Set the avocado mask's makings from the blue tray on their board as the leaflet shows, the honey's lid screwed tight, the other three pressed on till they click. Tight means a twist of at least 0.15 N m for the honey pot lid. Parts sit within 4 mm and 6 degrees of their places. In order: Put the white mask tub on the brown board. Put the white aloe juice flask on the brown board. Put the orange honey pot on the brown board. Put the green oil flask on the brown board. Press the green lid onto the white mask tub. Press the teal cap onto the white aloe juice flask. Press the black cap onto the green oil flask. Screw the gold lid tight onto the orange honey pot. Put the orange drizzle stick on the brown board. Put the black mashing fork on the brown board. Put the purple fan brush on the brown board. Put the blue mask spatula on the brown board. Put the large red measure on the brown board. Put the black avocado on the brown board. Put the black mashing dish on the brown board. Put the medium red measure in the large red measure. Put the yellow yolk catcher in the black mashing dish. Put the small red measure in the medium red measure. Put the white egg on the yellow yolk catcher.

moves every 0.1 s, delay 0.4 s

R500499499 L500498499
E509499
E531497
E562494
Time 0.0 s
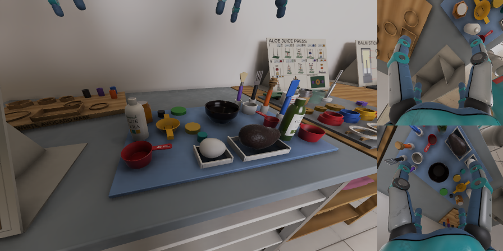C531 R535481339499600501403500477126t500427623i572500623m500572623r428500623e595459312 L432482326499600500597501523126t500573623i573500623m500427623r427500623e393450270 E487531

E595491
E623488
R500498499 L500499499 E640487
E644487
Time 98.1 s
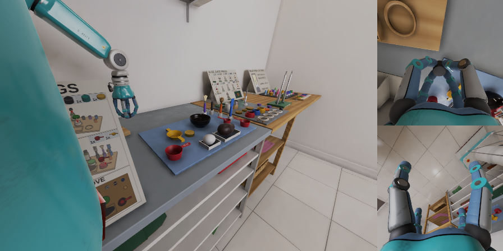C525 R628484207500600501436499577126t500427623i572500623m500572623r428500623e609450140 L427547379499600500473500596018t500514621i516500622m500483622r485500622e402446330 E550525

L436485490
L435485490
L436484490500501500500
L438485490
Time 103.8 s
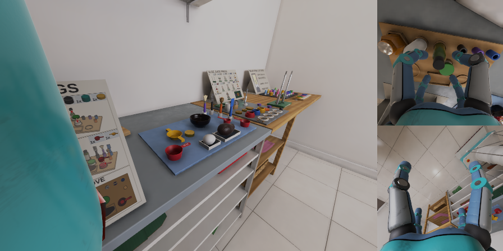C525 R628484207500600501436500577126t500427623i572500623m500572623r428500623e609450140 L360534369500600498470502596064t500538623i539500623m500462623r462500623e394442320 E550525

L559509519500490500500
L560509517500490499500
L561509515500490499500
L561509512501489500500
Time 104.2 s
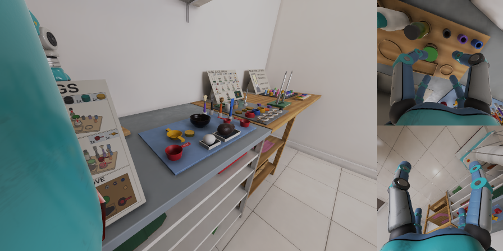C525 R628484207500600501436500577126t500427623i572500623m500572623r428500623e609450140 L382533377500600498456502590064t500538623i539500623m500462623r462500623e398438321 E550525

L561509510501489500500
L561509507500489500500
L561509505500489500500
L561509503500490500500
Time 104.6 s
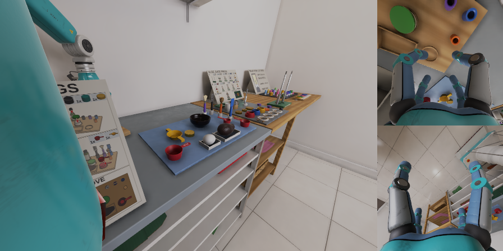C525 R628484207500600501436500577126t500427623i572500623m500572623r428500623e609450140 L408538384500600498443501582064t500538623i539500623m500462623r462500623e401442326 E550525

L562509501500490499500
L562509498500489499500
L562509496501489500500e518529520
L561509493501490500500
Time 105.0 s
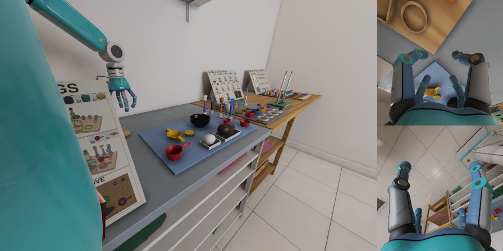C525 R628484207500600501436499577126t500427623i572500623m500572623r428500623e609450140 L434543387500600498432501573064t500538623i539500623m500462623r462500623e403452334 E550525

L562508491500490500500
L560509489500489500500
L560509487500489500500
L558509486500490500500
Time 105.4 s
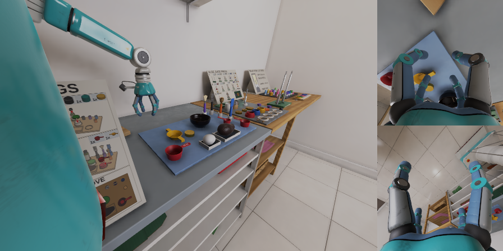C525 R628484207500600501436499577126t500427623i572500623m500572623r428500623e609450139 L461547385500600499421500562064t500538623i539500623m500462623r462500623e411465342 E550525

L555508486501491500500
L543505488501493500500
L531503491500495499500
L516501496500497499500
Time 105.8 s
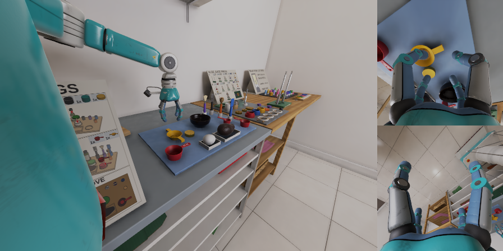C525 R628484207500600501436500577126t500427623i572500623m500572623r428500623e609450139 L487552380500600499413500549064t500538623i539500623m500462623r462500623e425478350 E550525

hold
hold
L499498499500500500500
hold
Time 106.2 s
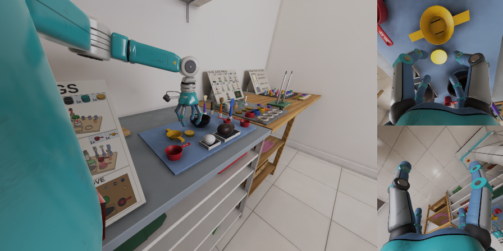C525 R628484207500600501436499577126t500427623i572500623m500572623r428500623e609450139 L502554377500600500409500542064t500538623i539500623m500462623r462500623e436483352 E550525

L499499499
L499504500500497500500
L498510500500494500500
L498515499500491501500
L499517499499490501500
L500518500
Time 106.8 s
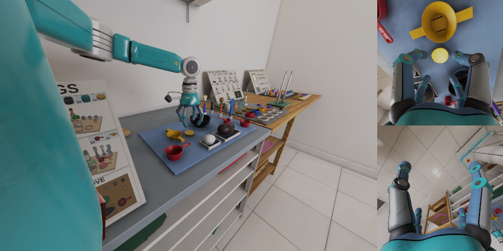C525 R628484207500600501436499577126t500427623i572500623m500572623r428500623e609450140 L502555377500600500409500541064t500538623i539500623m500462623r462500623e436484352 E550525

L499517500500498500500
L499514499
L499510499
hold
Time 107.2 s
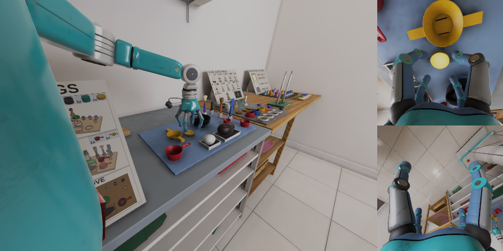C525 R628484207500600501436499577126t500427623i572500623m500572623r428500623e609450140 L501562377499600499404499529064t500538623i539500623m500462623r462500623e438488352 E550525

L500500500
hold
hold
hold
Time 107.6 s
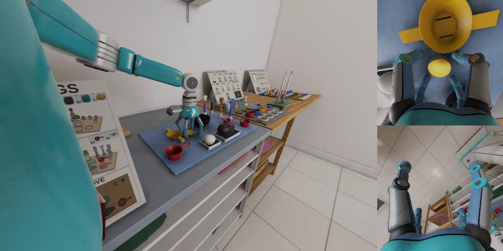C525 R628484207500600501436499577126t500427623i572500623m500572623r428500623e609450140 L501568377499600499404499529064t500538623i539500623m500462623r462500623e438491351 E550525

hold
L499497500
hold
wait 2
Lt500492500i492500500m500509500r508500501
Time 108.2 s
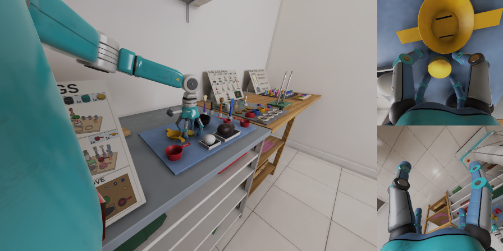C525 R628484207500600501436499577126t500427623i572500623m500572623r428500623e609450140 L501568377499600499404499529064t500538623i539500623m500462623r462500623e438491351 E550525

Lt500488500i488500500m500512500r511500501
Lt500488500i488500500m500512500r512500500
Lt500492500i491500500m500508500r509500500
Lt500495498i492500497m500508497r508500497
Lt500489495i484500493m500518492r516500493
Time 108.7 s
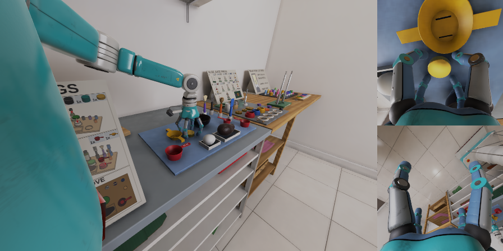C525 R628484207500600501436499577126t500427623i572500623m500572623r428500623e609450140 L501568377499600499404499529056t500534623i535500623m500465623r465500623e438490351 E550525

Lt500483492i476500488m500526487r524500488
Lm500525489
Li478500490m500524489r522500490
hold
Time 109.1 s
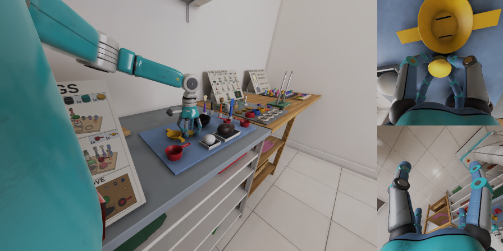C525 R628484207500600501436499577126t500427623i572500623m500572623r428500623e609450140 L501568377499600499404499529042t500527623i528500623m500472623r473500623e438490351 E550525

L499491499500499500500
L499479499
L490469501500494500500
R499498499 L473465503500485500500
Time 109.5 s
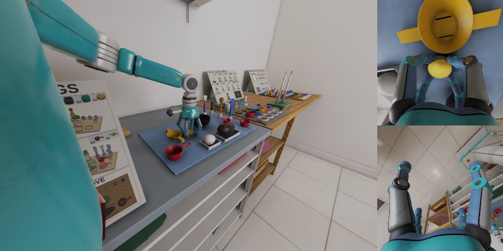C525 R628484207500600501436499577126t500427623i572500623m500572623r428500623e609450140 L501568377499600499404499529040t500526623i526500622m500473622r474500622e438490351 E550525

L455469505500478500500
L442479507500477500500
L436485507500477500500
L434487506500478500500
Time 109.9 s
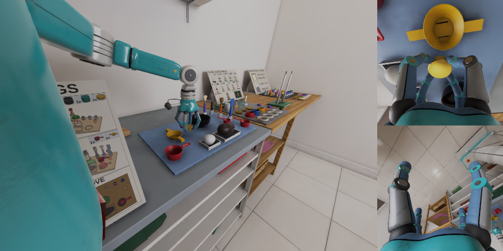C525 R628484207500600501436499577126t500427623i572500623m500572623r428500623e609450139 L496557377499600500402499518040t500526623i526500622m500473622r474500622e432483351 E550525

L434487504500478500500
L434487502500478500500
L434488499500478500500
L434488497499477500500
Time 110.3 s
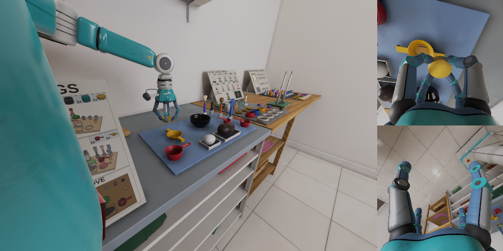C525 R628484207500600501436499577126t500427623i572500623m500572623r428500623e609450139 L470550380499600500401499484040t500526623i526500622m500473622r474500622e413470345 E550525

L435487495499477500500
L435487493500478500500e491467476
L435487491500478500500
L435487488500477500500
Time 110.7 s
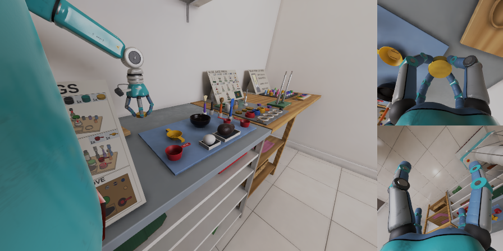C525 R628484207500600501436499577126t500427623i572500623m500572623r428500623e609450140 L441546380499600499412499452040t500526623i526500622m500473622r474500622e403452334 E550525

L435488485500478500500
L436487484500479500500
L436487482500479500500
L437488480500478500500e492493483
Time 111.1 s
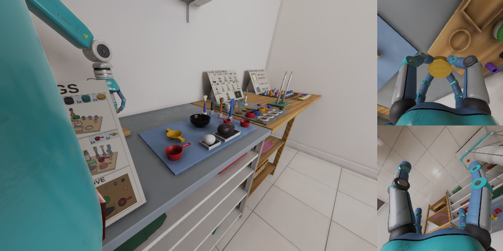C525 R628484207500600501436499577126t500427623i572500623m500572623r428500623e609450140 L414541376500600499433499425040t500526623i526500622m500473622r474500622e400439324 E550525

L438488479500477500500
L440489477500476500500
L442490475500476500500
L445494473500476500500
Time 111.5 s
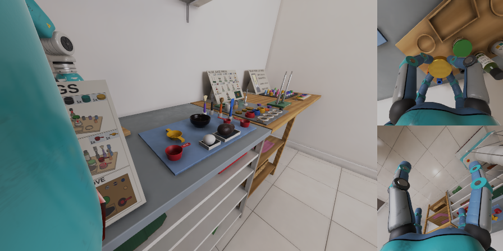C525 R628484207500600501436499577126t500427623i572500623m500572623r428500623e609450140 L386535368500600500461500408040t500526623i526500622m500474622r474500622e398433316 E550525

L453496475500480500500e491506494
L464498480500487501500e491506495
L478498487500493501500
L491498495
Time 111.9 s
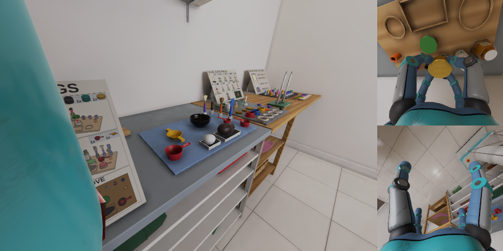C525 R628484207500600501436499577126t500427623i572500623m500572623r428500623e609450140 L361532358501600500496500400040t500526623i526500622m500474622r474500622e395433312 E550525

L498498499500499500500
L500499500
hold
B496500500
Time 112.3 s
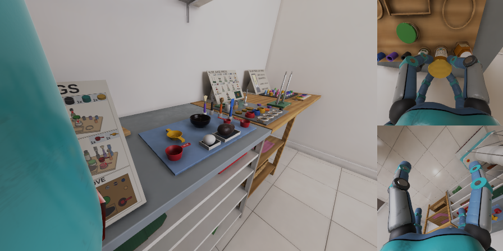C525 R628484207500600501436499577126t500427623i572500623m500572623r428500623e609450140 L351532352500600500509500400040t500526623i526500622m500474622r474500622e393435311 E550525

B483500501
B468500502
B460500503
B462500504
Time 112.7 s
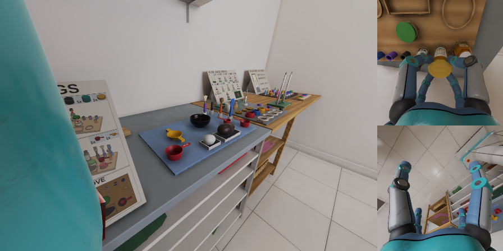C525 R628484207500600501436499577126t500427623i572500623m500572623r428500623e609450139 L351532352500600500509500400040t500526623i526500622m500474622r474500622e392435311 E550525

B472500504
B486500503
hold
hold
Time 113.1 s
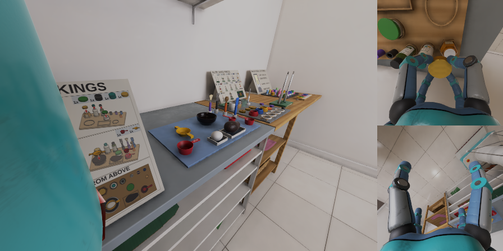C525 R628484207501600501436499577126t500427623i572500623m500572623r428500623e610450140 L351532352500600501509501400040t500526623i526500622m500474622r474500622e393435312 E550525

hold
hold
Li479501491m500523490r522501491
Li479501491r522501491
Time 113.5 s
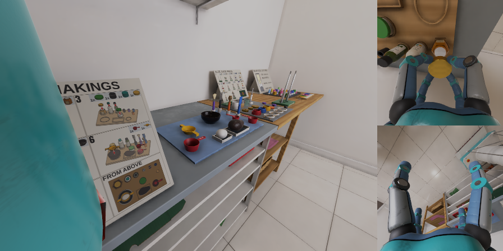C525 R628484207500600501436499577126t500427623i572500623m500572623r428500623e609450139 L351532352500600500509500400040t500526623i526500622m500474622r474500622e392435311 E550525

Li479501491r522501491
Li479501491r522501491
Li479501491r522501491
R500499500 L500501500i479501491r522501491
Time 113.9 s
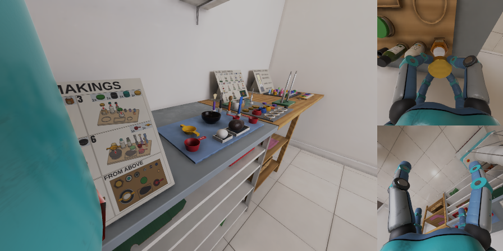C525 R628484207500600501436499577126t500427623i572500623m500572623r428500623e609450139 L351532352500600500509500400040t500526623i526500622m500474622r474500622e392435311 E550525

L500508501i479501491r522501491
L501516501i479501491r522501491
L501525502499500500500t500484492i479501491r522501490
L501530501i479501491r522501490
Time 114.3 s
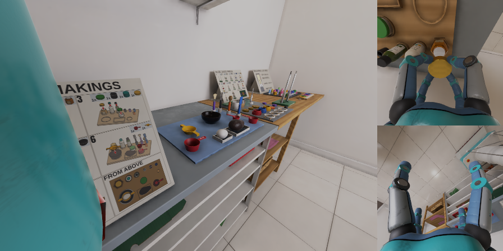C525 R628484207500600501436499577126t500427623i572500623m500572623r428500623e609450140 L351532352500600500509500400040t500526623i526500622m500474622r474500623e392435311 E550525

L501527501i479502491r522502491
L500520500t500484493i479502491r522502491
L499514500i479502491r522502490e504511513
L500510500i479502491r522502490e505508511
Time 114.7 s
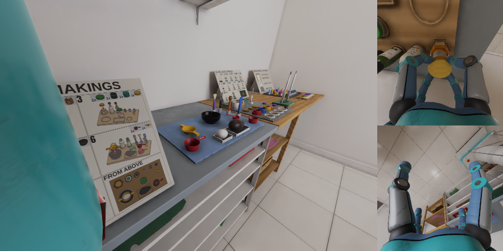C525 R628484207500600501436499577126t500427623i572500623m500572623r428500623e609450140 L351542352500600499509499400039t500526622i526500622m500473622r474500623e392441317 E550525

Li479502491r522502490
Li479502491r522502490
Li479502491r521502491
Li479502491r521502491
